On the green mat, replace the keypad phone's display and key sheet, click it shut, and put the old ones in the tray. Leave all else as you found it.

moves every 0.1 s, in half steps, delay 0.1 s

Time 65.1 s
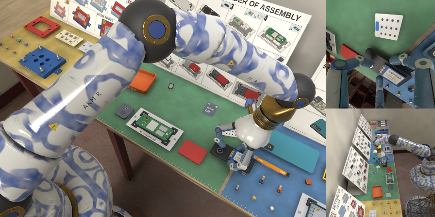C554 R545653325465593491577523440046t500473632i529513635m469515636e495557329

R496468505500498500500e488486504
R488468517502496501500e480482508
R479478531504494499500e475480510
R466488549506490500500e469482517
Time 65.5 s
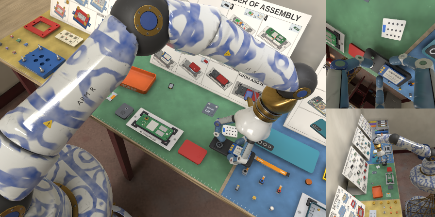C554 R543648327465593491578524442046t500473632i529513635m469515636e493555330

R457496563506488500500
R449500573506486500500
R448502577509486499500
R444502580509484499500
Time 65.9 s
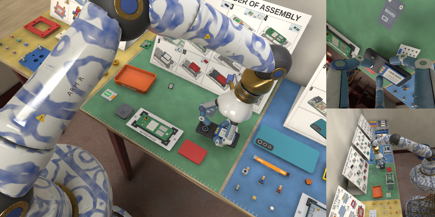C554 R534647341466594492583526450046t500473632i529513635m469515636e485551334

R444500580508484501500
R444500580508484501500
R447500579509484499500
R448502575509486499500e463498521
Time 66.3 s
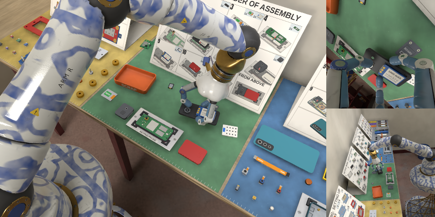C554 R523647358467594494588528462046t500473632i529513635m469515636e477548339

R453504568509486499500e467502520
R462512554506490500500
R473518539504492499500
R486522523
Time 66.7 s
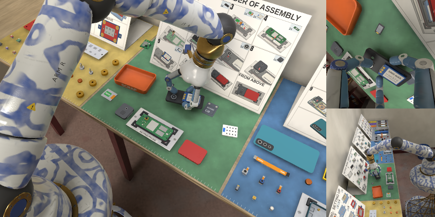C554 R514649371469595496591529471046t500473632i529513635m469515636e471549343

R495520507
R500510500
hold
hold
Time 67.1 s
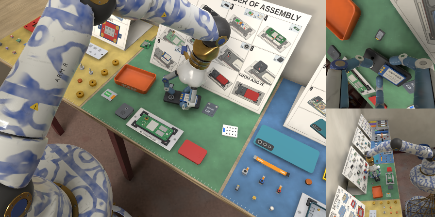C554 R513653373469595496592529473046t500473632i529513635m469515636e470551344

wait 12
R500508500
R500514500
R500516500
R500514500
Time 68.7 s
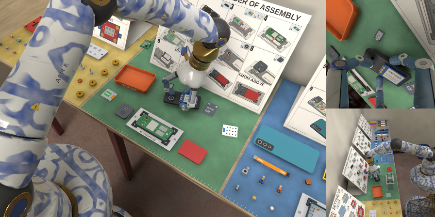C554 R513654373469595496592529473046t500473632i529513635m469515636e471552344

R500508500
Rt500499500
Rt500498503i496501501m506500500
R500498500t500493507i501504504m501503503
R500494500t500491507i505506506m497505505
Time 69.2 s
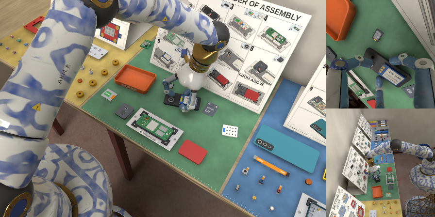C554 R513656373469595496592529473047t500472633i529513635m469514636e471553345

R500494500t500491506i506507506m497506505
Ri506507505m497506504
R500500500i507508504m498503502
Ri508508504
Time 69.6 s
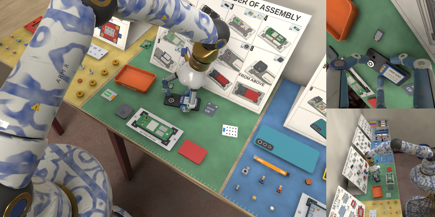C554 R513654373469595496592529473058t500462641i530515639m466520641e471552344

Ri509509504m500499500
Ri509510504
R502496501i510510503m501499499
R502488501i511511503
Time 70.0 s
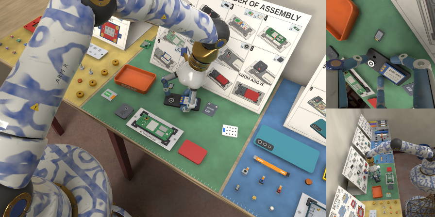C554 R512654373469595496592529473060t500461641i530516640m465520642e471552344

R503478499501500496500i510510502
R506470496504498489500t500502498i501501498m502499497
R512474491507498481500t500505494i489492490m504498494
R516486491509498475500i487489490m504498494
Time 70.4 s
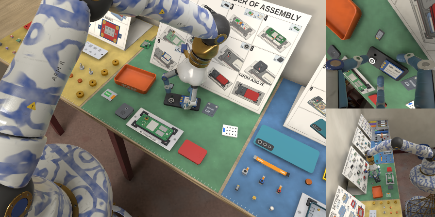C554 R513650373473596498593526474067t500461641i540526643m467519641e468548343

R513496492508498477500i493494494m504498494
R508500494505498485500i496496497m504497497
R503502497503500492500m503498498
Rt500501499
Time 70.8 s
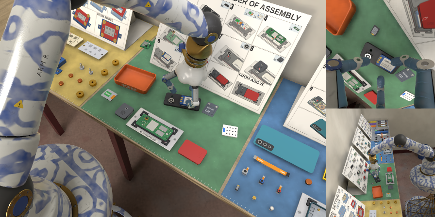C554 R516649371487599503596513476050t500466635i528517634m472516634e463541341

R500498500t500502497
Rt500503497
Rt500500501i497499499m502499499
Rt500502501i494497497m505497497
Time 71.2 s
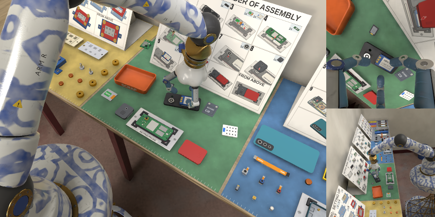C554 R517649371488599503596512476046t500468633i527515633m474515633e463541341

R500504500t500500501i499500499m501499499
R500512500t500502498i502501500m499501500
R500518500
R498522499i502501501m498501501
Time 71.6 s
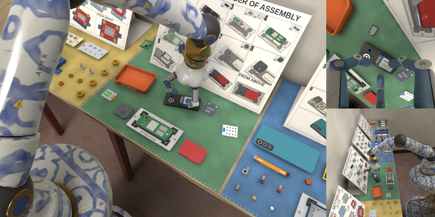C554 R517650371488599503596512476042t500469634i524514631m476514631e463542341

R498522499e499516510
R500520500e499514510
R500514500t500506500i496498500m504498500
R500508500
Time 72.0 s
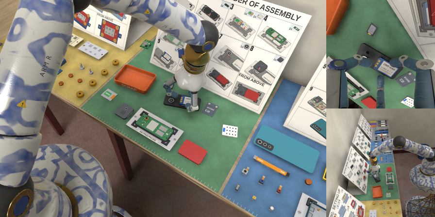C554 R516655371488599503596512476044t500470632i526515632m474515632e464545343

Ri496498500m504498500
Rt500504500i500500501m500500501
Ri501500500m500501500
hold
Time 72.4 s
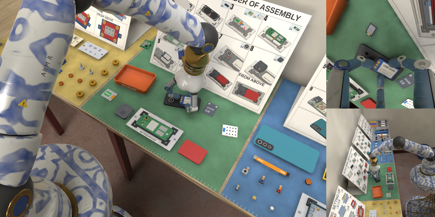C554 R516655371488599503596512476036t500477632i524514633m476513633e464545343

Rt500499499i497498498m503498498
Rt500500498i494497497m506496497
Rt500500501i499500500m500499500
Rt500500501i498500499m502500499
Rt500501500i495499498m505499498
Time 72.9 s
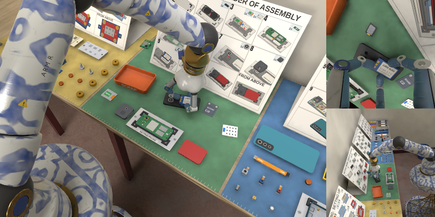C554 R516655371488599503596512476035t500477631i524512632m476512632e464545343

Ri495498498
hold
Rt500501499
R500498500
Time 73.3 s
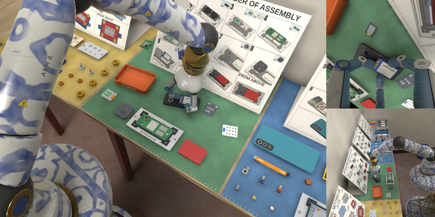C554 R516655371488599503596512476034t500478632i524512632m476512632e464545343

R500492500
R501484498
R501474496
R506470489500502500500
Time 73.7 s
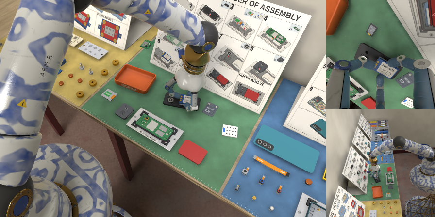C554 R516654371488599503596512476033t500479631i524512632m476512632e464544343

R512474477500506500500
R521484459500510500500
R532494439500514500500
R539500425500516500500
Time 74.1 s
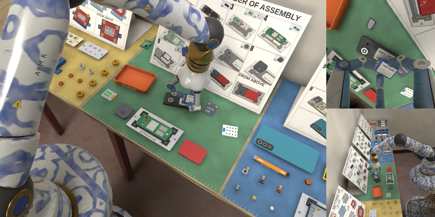C554 R520649365489599504595512471033t500479631i524512632m476512632e465539339

R542502417500518500500
R544502416500520500500
R545502414500520500500
R544502416500518500500e534502480
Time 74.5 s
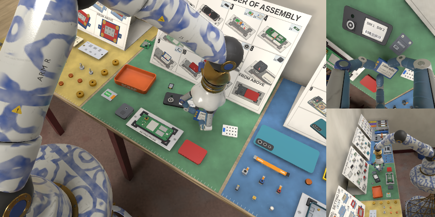C554 R528649350489599506591512460033t500479631i524512632m476512632e471538334

R542502417499518502500
R538506427499518502500
R531514441500514500500
R520518460498510499500
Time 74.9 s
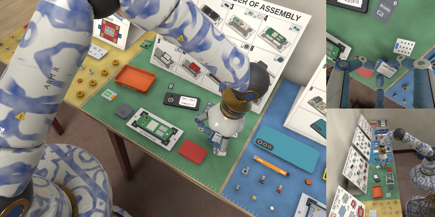C554 R536650333489599508584514448033t500479631i524512632m476512632e479538329

R509520480
R505516493
R501508498
hold
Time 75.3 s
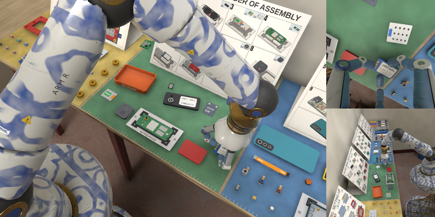C554 R539654327489599508582513444033t500479631i524512632m476512632e483541328

hold
hold
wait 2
R503506499
R503514499
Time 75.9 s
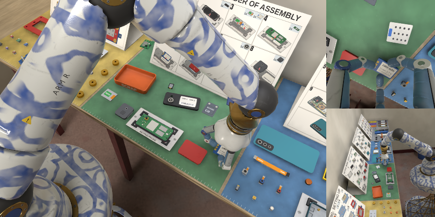C554 R539654327490599508582513444033t500479631i524512632m476512632e483541328

R503516499
R503514499
R500508500
hold
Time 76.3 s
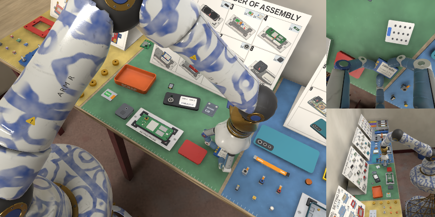C554 R540657327489599507582513444033t500479631i524512632m476512632e485543329

Rt500498501i497500499m503500499
Rt500494502i500502500m500502500
Rt500492501i502503500m498503500
Rt500493501i502504500m497503500
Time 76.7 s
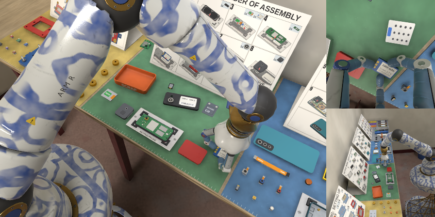C554 R540657327490599507582513444036t500475632i524512632m476512632e485543329

Ri502503500
Ri501501500
hold
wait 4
R500488500
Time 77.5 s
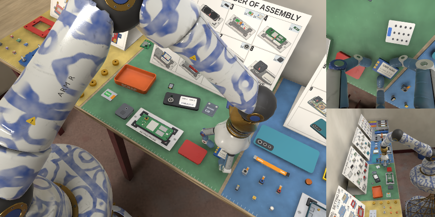C554 R540657327490599507582513444044t500470633i526515632m473515632e485543329

R498478499t500498501i502501501m498501501
R489468502501492498500t500496503i504502504m496502504
R476464508501482496500t500496502
R456472516499468496500
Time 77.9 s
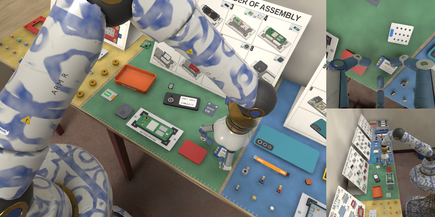C554 R538652327490599508584512448050t500467634i528516635m471516635e482540328

R439484523500456494500
R429488528501446492500
R424488529499442491500e440462496
R422488530498442493500e438466495
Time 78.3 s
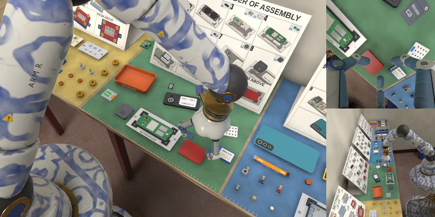C554 R523648333495600505599506484053t500466635i530517636m469517636e469529326

R422488530498442495500
R422488528498442495500
R425490527498446495500
R434496524498454495500
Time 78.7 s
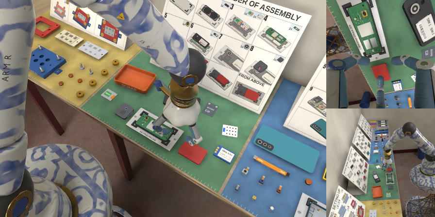C554 R507646339498600502597501526053t500466635i530517636m469517636e457522323

R448504520497462497500
R470512513498476499500
R487516506498490499500
R496512501
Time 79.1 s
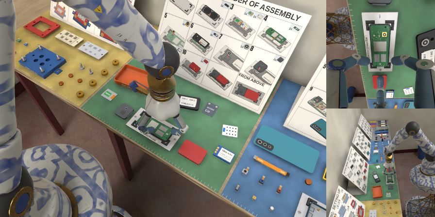C554 R500648342500600500590500544053t500466635i530517636m469517636e454521323

hold
hold
hold
R503508499
R503514499
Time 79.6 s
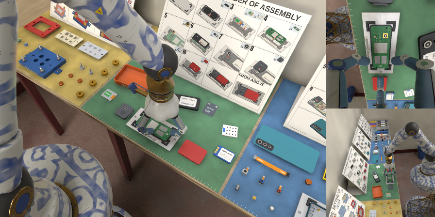C554 R499649342500600500590500544053t500466635i530517636m469517636e454521324

R503520499
R500522500
R500520500
R500516500t500503499i498499497m502499497
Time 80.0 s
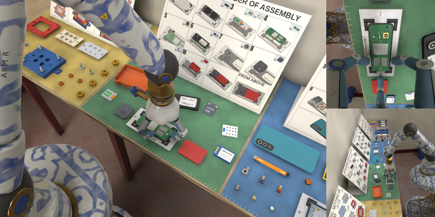C554 R499653342500600500590500544053t500466635i530517636m469517636e456523326

R500510500t500507497i493496496m507496496
Rt500506498i490494497m510495497
R500500500502502501500t500509499
Rt500499501i500499500m500501500
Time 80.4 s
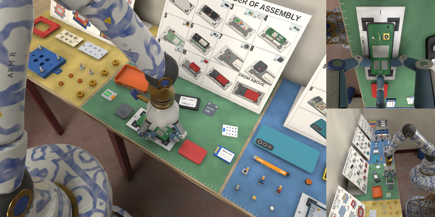C554 R500655342500600500590500544043t500470633i526515633m475514633e457525327

Rt500501499i498498498m501500499
hold
hold
Rm500499499
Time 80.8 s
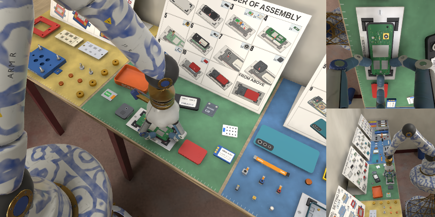C554 R500655342500600500590500543043t500469634i526515633m475514633e458524326

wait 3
R500496500
R500490500
R502478501
R506470500
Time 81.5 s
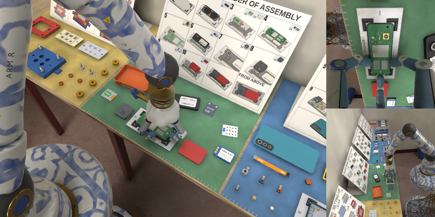C554 R500653342500600501590500543043t500469634i526515633m475514632e457523325

R519474500t500506497i495495497m505497498
R533482503
R555494507
R570504505
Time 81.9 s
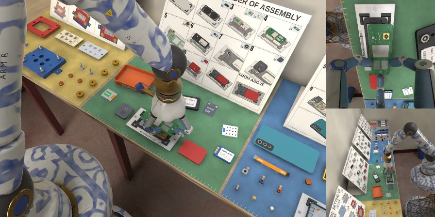C554 R506649343500600500590500543043t500470633i526515633m475514633e458523325

R580510507e545534524
R582512508e545538524
R569514507
R554518504
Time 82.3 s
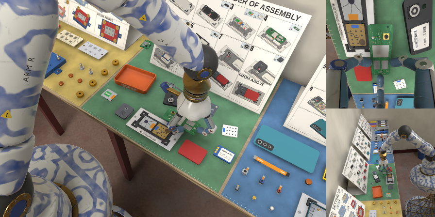C554 R523652344499600500590501543043t500470633i526515633m475514633e468531329

R531518502
R512516502
R504508501
hold
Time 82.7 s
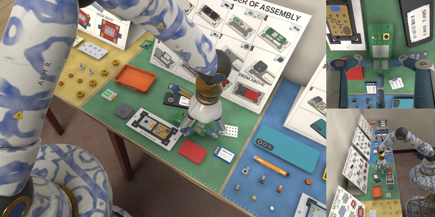C554 R527655344499600500590501543043t500470633i526515633m475514633e471534331

hold
hold
R498506499
R498514499
